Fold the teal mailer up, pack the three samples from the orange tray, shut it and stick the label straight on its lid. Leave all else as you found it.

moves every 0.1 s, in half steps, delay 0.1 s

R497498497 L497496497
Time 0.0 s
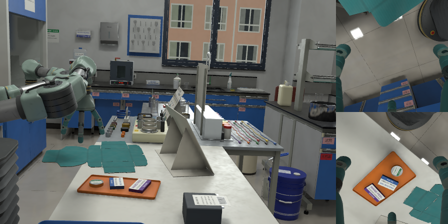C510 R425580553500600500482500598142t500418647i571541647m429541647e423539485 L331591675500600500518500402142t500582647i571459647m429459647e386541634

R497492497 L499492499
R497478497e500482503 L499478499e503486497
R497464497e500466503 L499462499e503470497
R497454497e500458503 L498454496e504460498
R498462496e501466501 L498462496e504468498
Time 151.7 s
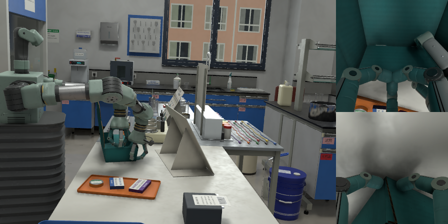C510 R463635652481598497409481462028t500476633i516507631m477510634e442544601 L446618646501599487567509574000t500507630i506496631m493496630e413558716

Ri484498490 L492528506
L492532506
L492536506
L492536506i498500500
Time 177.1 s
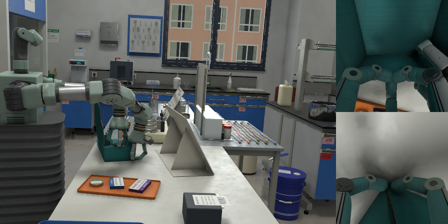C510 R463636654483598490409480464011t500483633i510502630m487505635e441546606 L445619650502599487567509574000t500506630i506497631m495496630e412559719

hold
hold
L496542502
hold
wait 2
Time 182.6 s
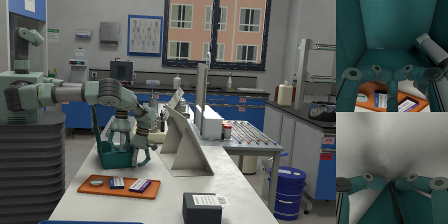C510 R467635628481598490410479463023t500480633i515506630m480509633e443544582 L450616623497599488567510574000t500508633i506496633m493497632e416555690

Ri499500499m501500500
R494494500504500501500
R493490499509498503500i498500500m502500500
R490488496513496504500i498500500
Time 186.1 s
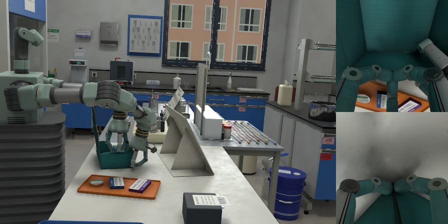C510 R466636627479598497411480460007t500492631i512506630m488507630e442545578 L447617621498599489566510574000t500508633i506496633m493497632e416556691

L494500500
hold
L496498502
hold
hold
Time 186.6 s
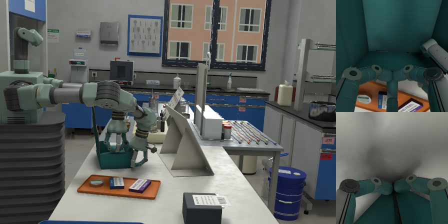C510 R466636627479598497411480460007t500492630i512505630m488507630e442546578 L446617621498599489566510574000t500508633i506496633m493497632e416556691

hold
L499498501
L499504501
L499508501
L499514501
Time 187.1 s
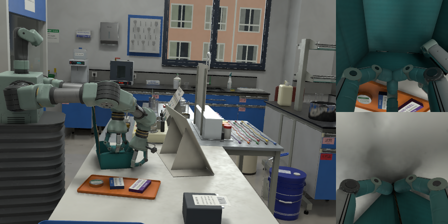C510 R466636627479598497411480460007t500492630i512505630m488507630e442546578 L446618621498599489566510574000t500508633i506496633m493497632e416557691

L499514501
L499520501t500493495i489505492m509506493
Ri485491487m512490491 L497524500t500487491i483510485m516510486
L497528500500500500500t500485489i480512481m519511482
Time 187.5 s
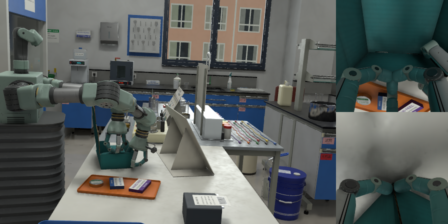C510 R466636627479598497411480460007t500492630i512505630m488507630e442546578 L446618621498599488566510574000t500507631i506496631m494497631e416557691

L497530500
L496530502
Li480511483m520511484
hold
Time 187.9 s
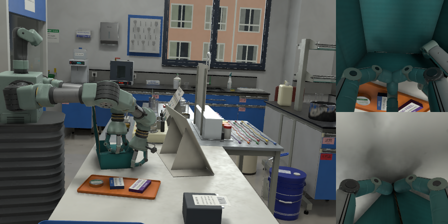C510 R466636627479598497411480460007t500492630i512505630m488507630e442546578 L447619621499599488566510574000t500507630i505497630m494497630e416558691

hold
L496532499
L496534499
L494538500
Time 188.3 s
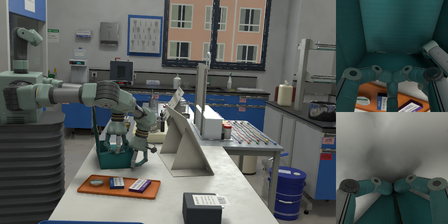C510 R466636627479598497411480460007t500492630i512505630m488507630e442546578 L447619621499599488566510574000t500507630i505497630m494497630e416558691

hold
L496538502
hold
L494540500
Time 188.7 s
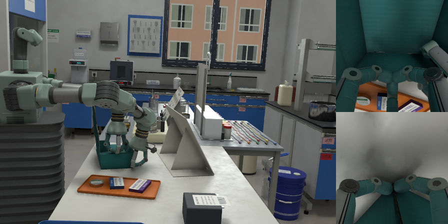C510 R466636627479598497411480460007t500492630i512505630m488507630e442546578 L447619621499599488566510574000t500507630i505496630m494497630e416558691

hold
hold
Rt501512490m511489491
hold
hold
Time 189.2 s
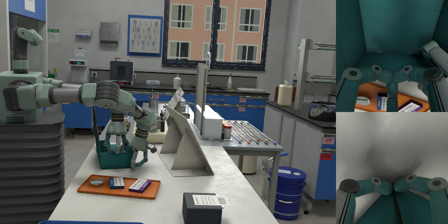C510 R466636627479598497411480460007t500492630i512505630m488507630e442546578 L447619621499599488566510574000t500507630i505496630m494497630e416558691

R497508500 L494542500
R497510500 L494544500
R497512500 L494546500
R497514500
R497516500 L496548499
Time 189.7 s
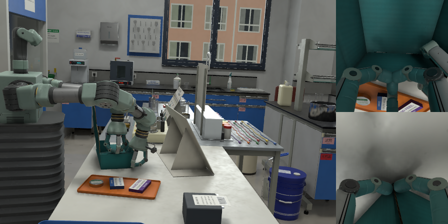C510 R466636627479598497411480460007t500492630i512505630m488507630e443546578 L447619621500599488566510574000t500507630i505496630m494497630e416558691

hold
R497516500 L496548499
hold
hold
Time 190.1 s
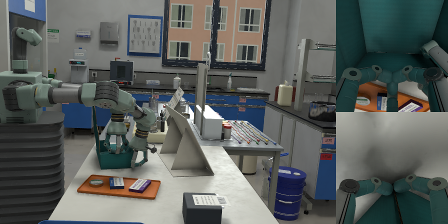C510 R466636627480598497411480460007t500493629i512505630m488507630e443547578 L447619621500599488566510574000t500507630i505496630m494497630e416558691

R496508502 L496536502
R496500502t501509494i487494491m509492494 L496524502501500501500
R497498503t500503498i495498497m503497498 L497514500
R497498503500500500500t500499500i500501500m499500500 L497504500500500500500
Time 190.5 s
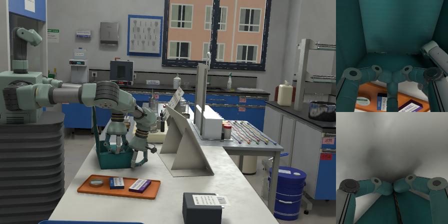C510 R466636627479598497411480460007t500493629i512504630m488507630e443546578 L447619621499599488566510574000t500506630i505497630m494497630e416558691

Rt500498500i502501500m498501500 L497496500i480512483
Rt500496500i503502500m497501500 L496490502499500499500m520511483
Rt500495500i504502500m496502500 Lt500485489i480512481
Rt500487502i508506501m490505501 L496492502t500486490i481511483m519509484
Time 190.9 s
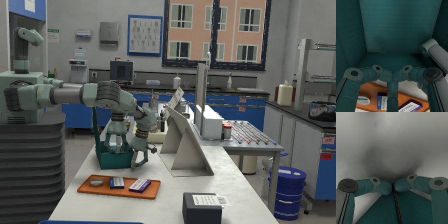C510 R466636628479598497411480460013t500489629i515506630m486509630e442546578 L447618621500599488566510574000t500507632i505497632m494498632e416557692

Rt500487503i506505502m491505502 Lt500486489i481511481m519510482
Rm495503502 Lt500485488i480512480m520511481
Ri502503502m499500501
R497498500
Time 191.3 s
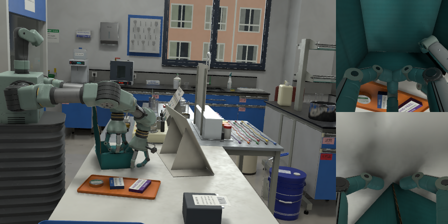C510 R466636628479598497411480460032t500477632i520511631m478513632e442546577 L446618621500599487566510574000t500507632i505497632m494498632e416557692

Rt500499500
Lt500486489i480511481m520510482
Lt500490492i485508486m515507487
R497498500 Lt500494495i490505492m510504492
Lt500499498i495502496m505500497
Lt500500499i497500498m502499498
Lt500500499i498500498m502499499
hold
R497496500t500498500i502501500m499501500
R499476501 L497478503t500500499i498500498m502499499
R501450501 L497448503t500501500i501499499m499498500
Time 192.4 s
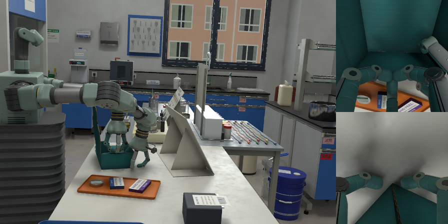C510 R466636627479598497411480460034t500475632i522513632m478512632e442545577 L447618621500599487566510574000t500509632i506496633m493496632e416557692

R504426504t500498500m498501500 L496432518t500506500i506496500m494495500
R504418504i501501500 L495434540t500504501i504497501m495497501
R504416504t500498500i502501500m498501500 L494450567t500508501i508495501m492495501
R506418506 L493462585t500503500i504498500m497498500
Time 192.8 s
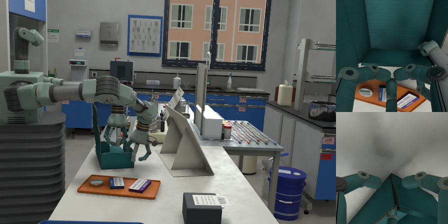C510 R467624628479598497411480460038t500473632i523513632m477514632e441537577 L446608625500599487566509574009t500513632i510493633m489493632e416549698

R504436504 L493468596t500506500i506497500m494497500
R501462501 L494472599
L493478577m497499500
L494486544
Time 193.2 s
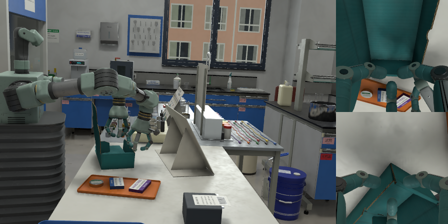C510 R468615628479598497411480460040t500472632i524514633m476514632e440533577 L446603639500599487566509574021t500519632i516490633m484490632e414547709

R497498500 Li500501500m500501500
hold
Lt500499500
Rt500499500i501501500m499501500 Lt500501500i502499500m499499500
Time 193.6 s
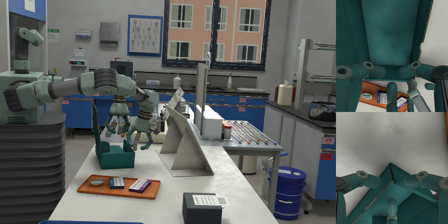C510 R469615628479598497411480460040t500472632i525514633m476514632e440533577 L445601644500599487566510574023t500520633i517490633m483490632e413546714

R490496493504510501500t500497500i502501500m497502500 L499500513497492500500t500502500m498499500
R483496481511524505500t500499500i501501500m499501500 L503502528493480499500t500502500m499499500
R475494468516536510500t500495503i504502503m496502503 L509506542489470500500t500504500i504498500m496498500
R471494464517540514500t500497502i503501501m497501501 L511506546487468502500t500501500i501499500m499499500
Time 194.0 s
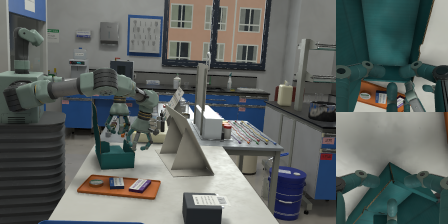C510 R468615627478598501409480464044t500470632i526515633m474515632e440533573 L446602646500599486563511577026t500521633i518490633m482490632e412547716

R468494464516540515500t500494505i506503505m494503505 L511506546487466502500t500506500i505497500m495497500
R468494464517540517500t500497503i502501501m498501501 L509506548487466502500t500501500i501499500m499499500
R470494465516540518500t500494507i505503507m495503507 L511506549487466502500t500507500i506497500m494496500
R470496462516540521500t500496504i501501501m499501501 L511506549486468503500t500501500i501500500m499499500
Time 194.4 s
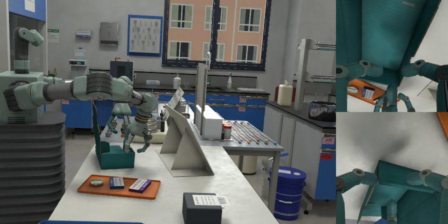C510 R463614621472595516405474484054t500465637i530517636m470517636e437536559 L448603654503598479546517587034t500525633i522487633m478488633e409551726

R470496465515540522500t500495506i506504508m494503508 L511506549486468503500t500507501i506496501m493496501
R470496462515540522500t500498503i501501502m499501502 L509506548485468505500t500501500i500499500m499500500
R471496464515538525500t500497504i506504507m494504507 L509506548485466505500t500506502i507496504m493496504
R471496464515536525500t500497503i504502504 L509504548485468505500t500504502i503499500m498499500
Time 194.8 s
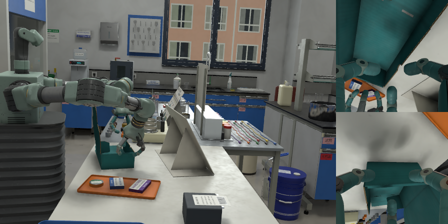C510 R457613614466587534408461507065t500460643i535520642m465520642e431542542 L451605663507595471526527593044t500530633i526485633m474485633e404558737

R475496474510526521500 L509506548486468506500t500506506i507496507m493496507
Rt500497501 L511506549485468507500t500504505i502499501m498499501
R491496497502506504500t500498501 L511506549485468507500t500507507i507496508m493496508
L511506549483468506500t500505505i501499502m498499502
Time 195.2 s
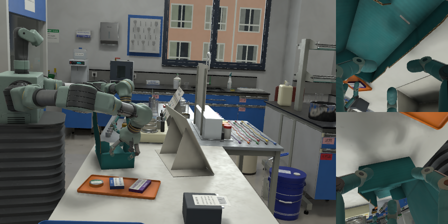C510 R454613610462581544415451517073t500456646i539523646m461523646e428545536 L452606670509593465509534593056t500536638i531482638m469482638e400562742

L511506549485468507500t500505505i507496508m493496508
L509506548483468509500t500501502i501499503m499499503
L509506548483470509500t500505503i506497505m494497505
L509506548483470509500t500505502i504498502
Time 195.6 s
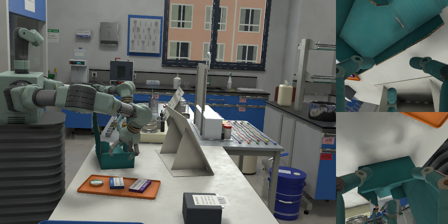C510 R454613610462581545415451518074t500455647i539523646m461523646e427545536 L455607679513589457487545589068t500541644i537479645m463479644e394568750

L508504535487478507500t500505502
L503502520
hold
hold
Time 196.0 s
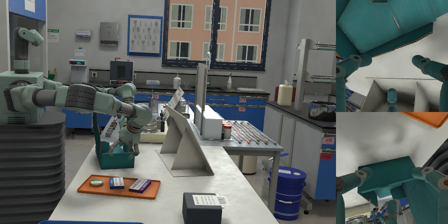C510 R454613610462581545415451518074t500455647i539523646m461523646e427545536 L457608684515587453475550583077t500546646i540477647m459477646e391570752

hold
hold
R497512506 L493532502
R497528511 L490560499
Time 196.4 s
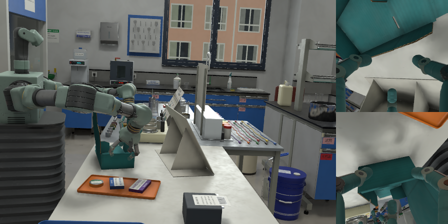C510 R454613610462581545415451518074t500455647i539523646m461523646e427545536 L457608684515587453474550583077t500547647i540477647m459477646e391570752

R496542516 L490560499
R496542516 L494532500
R496528510
hold
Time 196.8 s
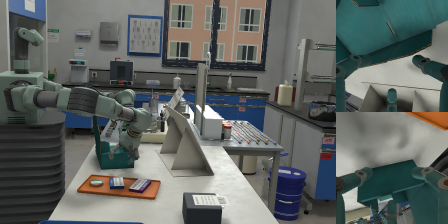C510 R454620612462581545415450518074t500455647i539523646m461523646e429549538 L456617684515587453474550583077t500547647i541477647m459477646e390576752

hold
hold
hold
R499498501
R499504501
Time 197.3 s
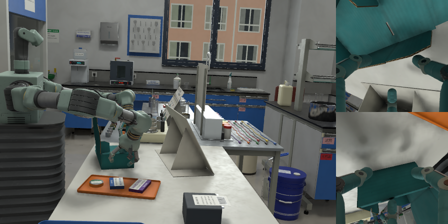C510 R454621613462581545415451518074t500455647i539523646m461523646e429549538 L456617684515587453475550583077t500547647i541477647m459477646e390576752

R497508500
R497512500
R497514500
R497516500m501498501
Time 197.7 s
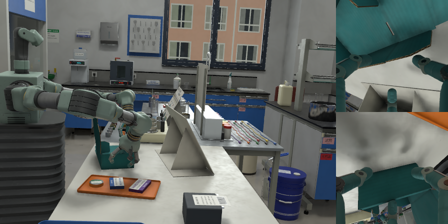C510 R454622613462581545415451518076t500455647i539523646m460525646e429550538 L456617684515587453475550583077t500547647i541477647m459477646e390576752

R496516502
R496518502m503495501
R493518502m503493501
R493518502m504492501
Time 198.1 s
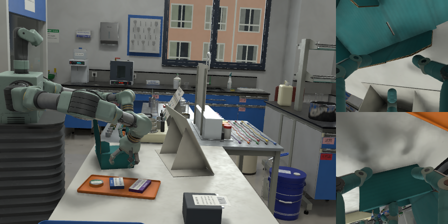C510 R454623612462580547415450517078t500455647i539523646m459528646e429551538 L456617684515587453475550583077t500547647i541477647m459477646e390576752

R493516502m505490502
Rm506489502
Rm506488502
Rm507487501
Rm508486501
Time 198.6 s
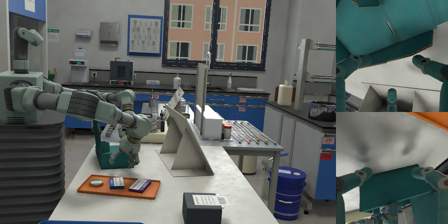C510 R454623613462579548415450517078t500455647i539523646m458528646e429551538 L456617684515587453475550583077t500547647i541477647m459477646e390576752

R493520502m508485501
R493522502m508484501
R493524502m509483501
Rm509482500
R493524502m510481500
Rm511480500 L499498501
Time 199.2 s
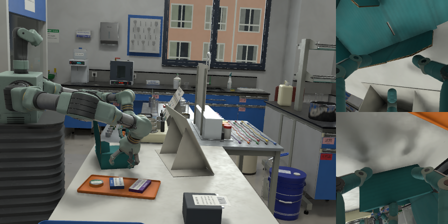C510 R454624613462579548415450516078t500455647i539523646m458528646e429552538 L455617684515587453475550583077t500547647i541477647m459477646e390576752

R494526500m511479500
Rm512478500
Rm512477499
Rm513476499
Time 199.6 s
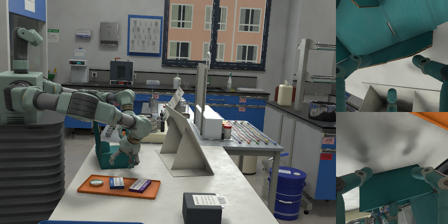C510 R454624613462579549415449516078t500455647i539523646m458528646e429552538 L455617684515587453475550583077t500547647i541477647m459477646e390576752

Rm514475499
Rm514474499
Rm515473498
Rm515473498
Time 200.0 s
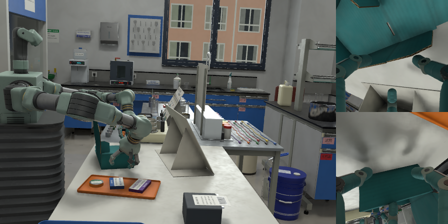C510 R454624613462579549415449515078t500455647i539523646m458527646e429552538 L455617684515587453475550583077t500547647i541477647m459477646e390576752

Rm516472497
Rm516472497 L484498496
Rm517471497 L460498489
Rm517471496 L437496476
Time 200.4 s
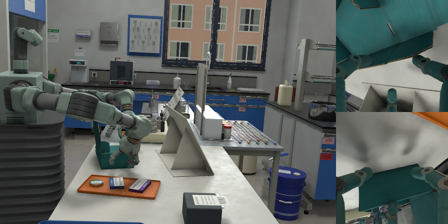C510 R454624613462579549415449515077t500455647i539523646m458526646e429552538 L454617684515587453475550583077t500547647i541477647m459477646e390576752

Rm517470496 L431496459
R496526499m518470496 L442496442
Rm518470495 L463496429499500501500
L486498425
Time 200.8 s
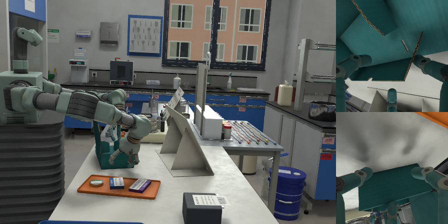C510 R454623613462579549415449515076t500455647i539523646m459524646e429552538 L444617677515587453475550583078t500547647i541477647m459477646e387578755

Rm518470495 L508500431
R497526497 L520500442
L530498457
L533498468
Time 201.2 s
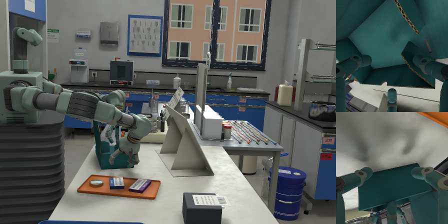C510 R454623613462579549415449515075t500455647i539523646m460524646e429552538 L445617664515587452474550583078t500548647i541477647m459477646e394579746

Rm518470494 L536500477t500498500
L531500485
L520500491
L493494507
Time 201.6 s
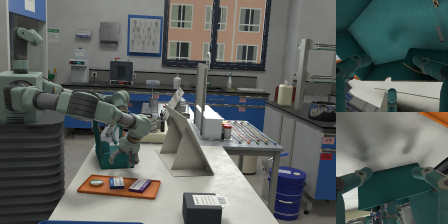C510 R454623613462579549415450515075t500455647i539523646m460523646e429552538 L450617661515587452474550583077t500547647i541477647m459477646e397578742

R498526496 L462482525
Rm518470494 L449460542
L453434549
L471432539
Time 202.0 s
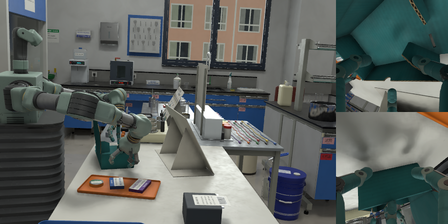C510 R454623613462579549415450515075t500455647i539523646m460523646e429552538 L444611667515587452474550583077t500546647i541477647m459477646e393576748

L486454523t500501500
Rm518471494
hold
hold
